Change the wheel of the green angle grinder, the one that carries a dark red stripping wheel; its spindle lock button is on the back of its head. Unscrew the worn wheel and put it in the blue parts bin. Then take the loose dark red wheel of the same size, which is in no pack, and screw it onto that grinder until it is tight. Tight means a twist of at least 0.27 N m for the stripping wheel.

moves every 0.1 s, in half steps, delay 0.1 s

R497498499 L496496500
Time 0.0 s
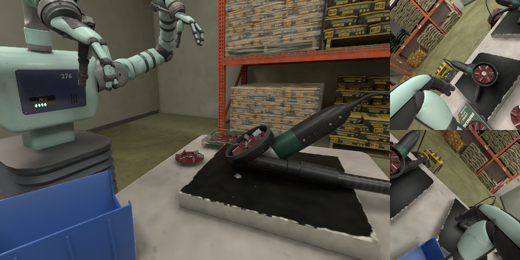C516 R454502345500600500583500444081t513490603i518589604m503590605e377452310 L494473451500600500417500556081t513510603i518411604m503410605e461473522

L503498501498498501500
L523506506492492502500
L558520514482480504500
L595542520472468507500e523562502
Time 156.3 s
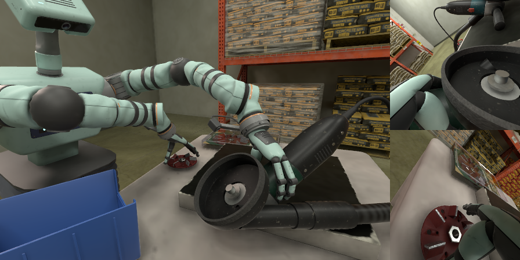C516 R482577423493600495585509552081t513488603i521615588m504620594e430514350 L535556340501599489455510588056t500494603i521427605m506424606e489497428

Rt505501500i500501498m500493504
Rt509498500i499496503m500485508
Rt509504502i499495505m500478512
R496498500t510505502m500477510
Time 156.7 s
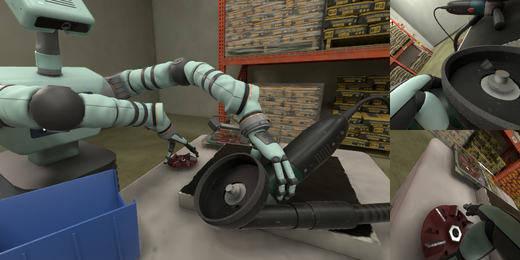C516 R482577423493600495585509552081t515489602i521616586m503618595e430513350 L535556340501599489455510589056t500494603i521427605m506424606e489497428

Rt509507502i500500499m501477509
Rt503508502i500500499m502476507
Ri500499500m503477506
hold
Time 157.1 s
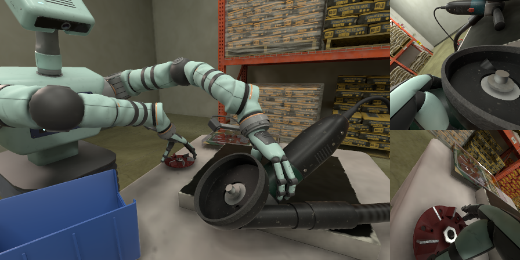C516 R482576423493600496585508552081t529483600i521611591m502604602e430513350 L535556340501599489455510589056t500494603i521427605m506424606e489497428

hold
hold
Rt483500501m500508497
Rt483501501m500511495
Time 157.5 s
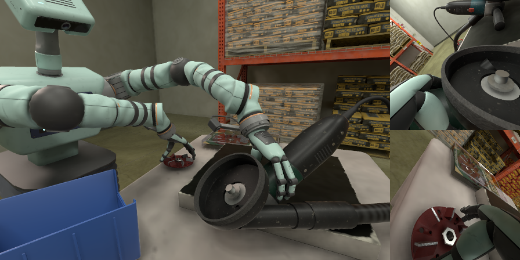C516 R482577423493600495585508552081t529480598i520609593m504601603e430513350 L535556340501599489455510589056t500494603i521427605m506424606e489497428

Rm499513494
Rt492501501i501507494m499506497
Rt495501501i501508493m500497502
Rt496500500i501507493m500493504
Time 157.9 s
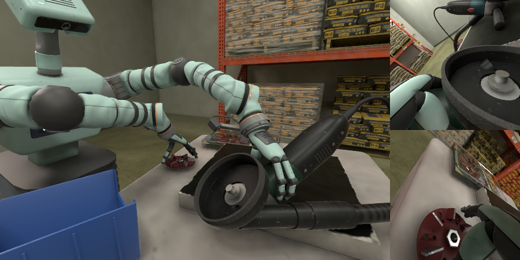C516 R482577423493600495585508552081t512480599i521610593m503613598e430514350 L535556340501599489455510589056t500494603i521427605m506424606e489497428

Rt497498499i500499500m500492504
Rt496500499i500496503m501487504
Rt496502500m501487504
Rt496504501m501486504
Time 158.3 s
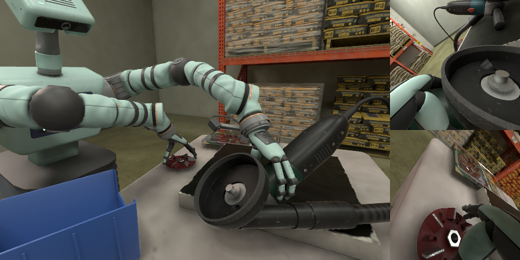C516 R482577423493600495585508552081t507481599i521612591m503607601e430514350 L535556340501599489455510589056t500494603i521427605m506424606e489497428

Rt497504501
Ri500502498m500491504
Rt501503502i500502499m499495503
Rt502502501i500501499m500499500
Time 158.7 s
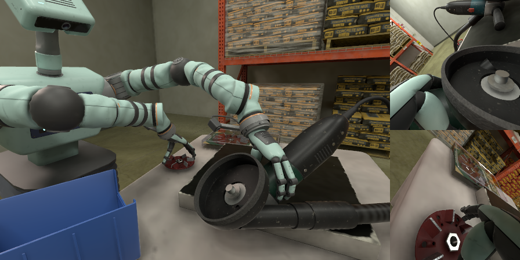C516 R482577423493600495585508552081t504478597i521609593m504601602e430514350 L535556340501599489455510589056t500494603i521427605m506424606e489497428

Rt501501501m500502499
Rt500499499i500501499m500502498
Rt499499499i500502498m500502498
Rt499498498i500503498m500502498
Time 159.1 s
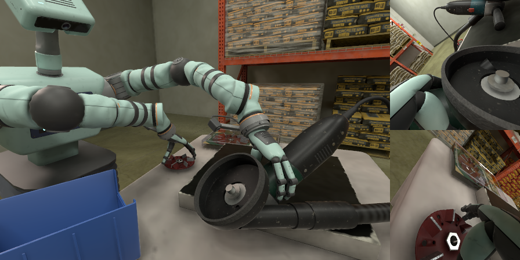C516 R482577423493600495585509552081t505478597i521611592m504604601e430514350 L535556340501599489455510589056t500494603i521427605m506424606e489497428

Rt501496497m500504496
Rt502495496i498499499m500505494
Rt506495496i497497501m500503494
Rt505498498i498496502m500500497
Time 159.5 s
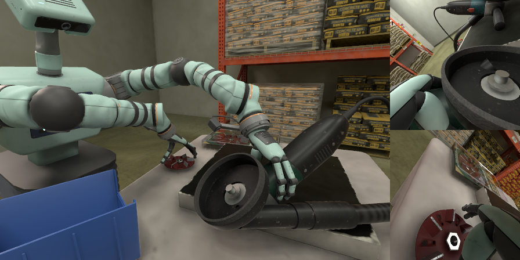C516 R482577423493600495585509552081t506473593i520611590m504608596e430514350 L535556340501599489455510589056t500494603i521427605m506424606e489497428

Rt505500499i499496502
R497496499502500495500t503501500m500498500
R499496498506500490500t502501501i499497502
R498498496508500489500
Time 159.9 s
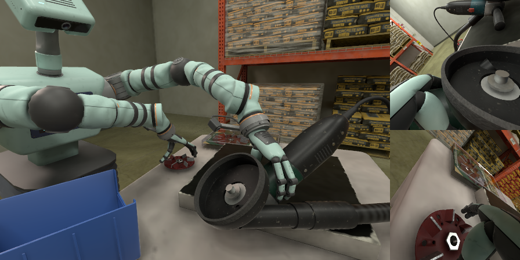C516 R482577423494600496585507552081t512472592i518607592m504607594e430514349 L535556340501599489455510589056t500494603i521427605m506424606e489497428

R498498496506500490500
R499496498504500494500
hold
hold
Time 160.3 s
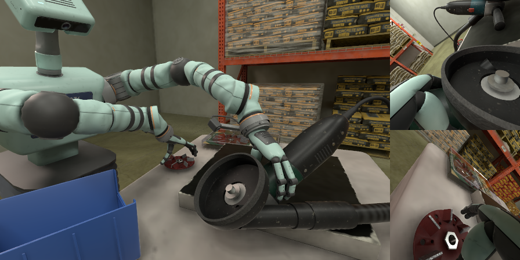C516 R483577423501600501585499553081t513473593i518606594m504606594e429516346 L535556340501599489455510589056t500494603i521427605m506424606e489497428

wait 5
R496500500i500497502m500499501
Rt500505504i500492506m500493505
R496500500t500511507i500487508m500489508
Rt500506505i500496502m500488508
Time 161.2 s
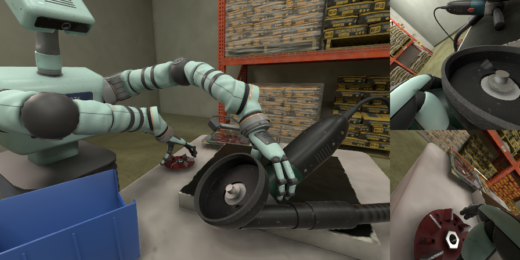C516 R482577423501600501585499553081t513474594i518603596m504604596e429516346 L535556340501599489455510589056t500494603i521427605m506424606e489497428

Rt500503501i500493503m500499500
R498502501t501516507i500485505m500496499
R498502501t501531511i499476508m500491500
R498502501t502537512i499474507m500489501
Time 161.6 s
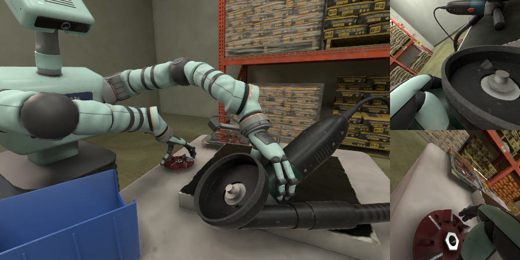C516 R482577423501600501585499552081t513475594i518600598m504599599e429516346 L535556340501599489455510589056t500494603i521427605m506424606e489497428

Rt502536511i499473507m500489502
Rt503536510m500488502
Lt512454487
hold
R497506499
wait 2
R498502501
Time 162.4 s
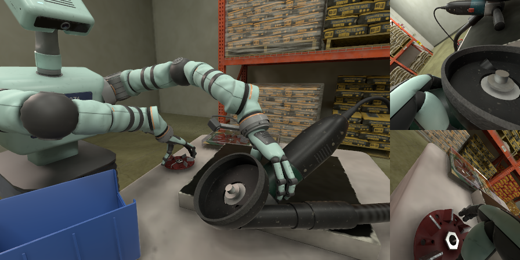C516 R482577422501600500585499553081t513478597i518600597m503600598e429516346 L535556340501599489455510589056t500494603i521427605m506425606e489497428

hold
R496500502t501534509i498471508m501487503
R496498502
R498496501
R498494501
R498492501
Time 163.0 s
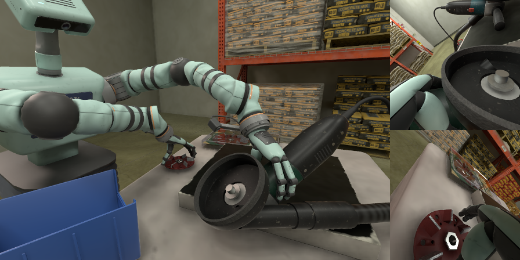C516 R482577423501600500585499553081t513478597i518600598m504600599e429516346 L535556340501599489455510589056t500494603i521427605m506425606e489497428

R497492499
hold
Rt502530504i500476504m500487504
R498504501501500497500t501533502i500475505
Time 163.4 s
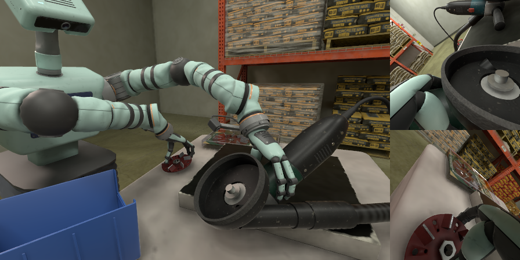C516 R482575423500600500585500552081t513492602i517586603m504589601e429515346 L535556340501599489455510589056t500494603i521427605m506424606e489497428

Rt501535501i500471504m499488504
Rt502537500m499489503
Rt502530502i500479501
Rt502520502i500487500m500497500
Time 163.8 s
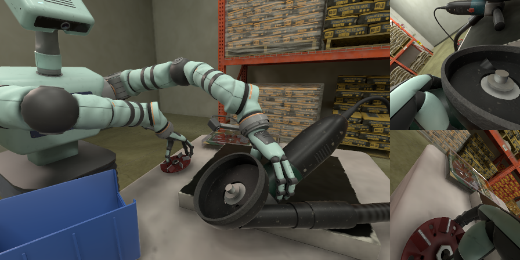C516 R482574423500600499585501552072t511496604i517579607m504581606e430514346 L535556340501599489455510588056t500494603i521427605m506424606e489497428

R497512499t502511502i500494500m500501500
R497508499t502505501i500499500m500503499
R496506497t502502501i500501500m500504500
R495504494t502500500i500501500m500504500
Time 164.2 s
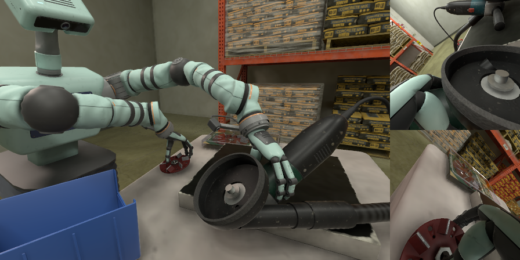C516 R482574423499600499585501552072t510495604i518578607m504581606e430513346 L534556340501599489455510588056t500494603i521427605m506425606e489498428

R492504488503498496500t502503501i500496499m500498499
R486504480503496496500t502502501i500497499m500497499
R480504472503496496500t501501501
R474504461501496497500i500499500e484500454
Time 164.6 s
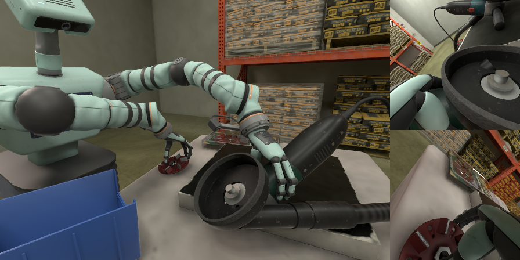C516 R481574420500600500584500554073t512494604i518578606m504581605e429513343 L535556340501599489455510588056t500494603i521427605m506425606e489497428

R468504453501494497500
R466504450501492497500
R468506449500492500500
R466506450500494500500
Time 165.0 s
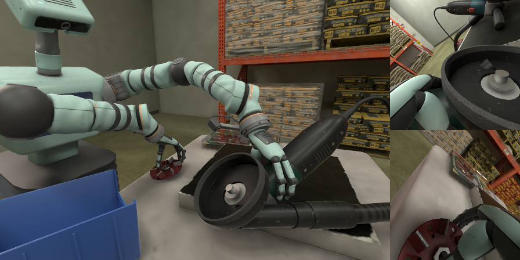C516 R475574411501600500582500557073t513494605i518578606m504581605e425512333 L535556340501599489455510588056t500494603i521427605m506425606e489497428

R466504450500494500500t500501500
R466504450500492500500
R467504452502492499500
R471504454502494499500
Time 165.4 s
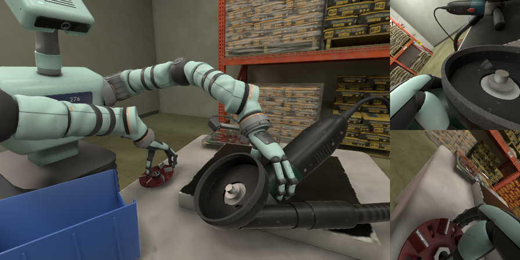C516 R468574400500600499579501561074t513493604i518578606m504581605e419511322 L535556340501599489455510588056t500494603i521427605m506425606e489497428

R474504461500496500500
R480504472500496500500
R486504480
R490504489
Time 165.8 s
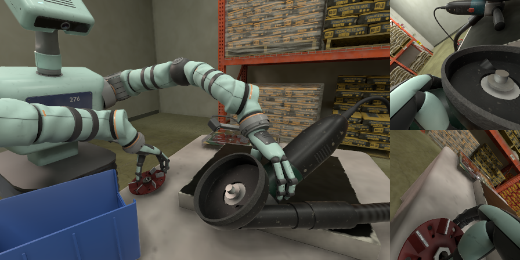C516 R464574393499600499577501564074t513493604i518578606m504581605e413510314 L535556340501599489455510588056t500494603i521427605m506425606e489497428

hold
hold
hold
Re496524496
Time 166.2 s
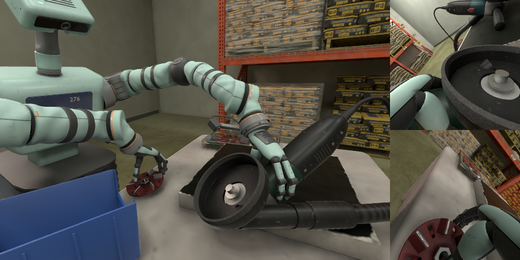C516 R463574391499600499577501564074t513493604i518578606m504581605e412510313 L535556340501599489455510588056t500494603i521427605m506425606e489497428

Re487562491
Re480592492
Rt500502501e479602497
Re476604505
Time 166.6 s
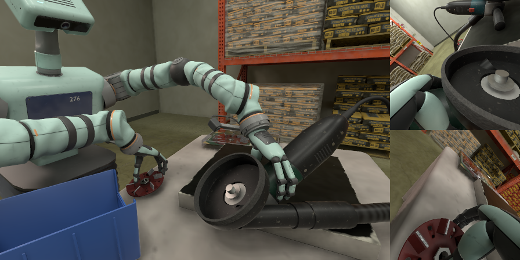C516 R463574391499600499576502564074t512493604i518578606m504581605e410520312 L535556340501599489455510588056t500494603i521427605m506425606e489497428

R498504501500500500500e479592512
R501508497492500506500t501500500i500501500m500504500e497546517
R502512495487500513500t500499499i500502500m500507500
R501512497486500516500i500509499
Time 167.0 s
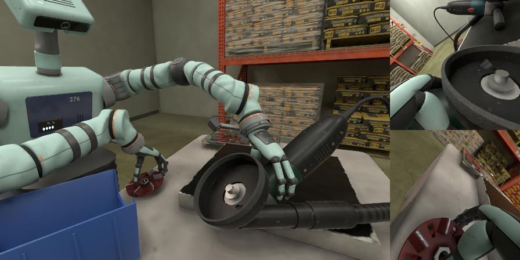C516 R463574390496600496576505564074t513493604i518578606m504582605e408534315 L535556340501599489455510588056t500494603i521427605m506425606e489497428

R499510498486500516500t499500500
R496502497487500515500i500504500
R496496500488500512500i500501500
Rt499500500i500501500
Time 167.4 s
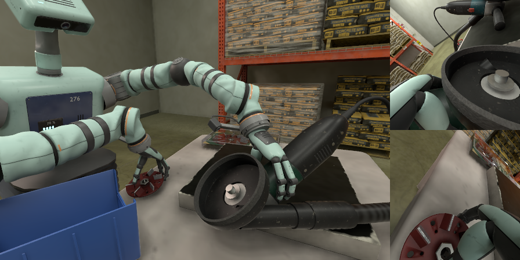C516 R462576389482597485574524563081t513491604i518587605m504588605e413529319 L535556339501599489455510588056t500494603i521427605m506425606e489497428

R496496502t500499500
R496496502500500500500 Lt510454487
hold
R498498501
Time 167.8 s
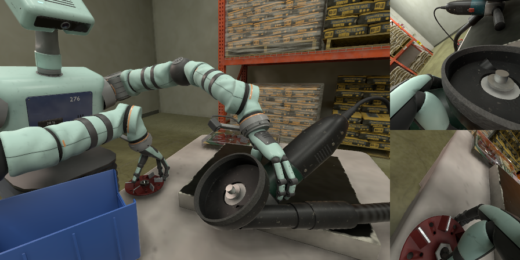C516 R462576389480596483574526562081t512490603i518587605m504588605e415527320 L535556339501599489455510588056t500494603i521427605m506424606e489497428

hold
R496496502 L496482504
hold
hold
Rt501501500
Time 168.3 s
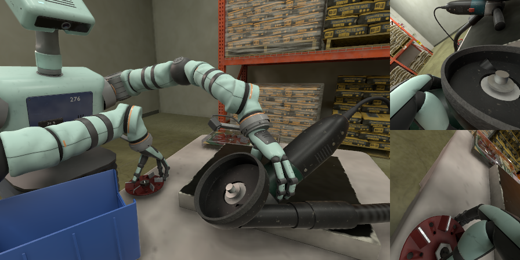C516 R462576389480596483574526562081t512490603i518588605m504588605e415527320 L535555340501599489454510588056t499494603i521427605m506424606e489497429

hold
hold
Rt500501500
Rt499500500
R494498496501500497500t499499500
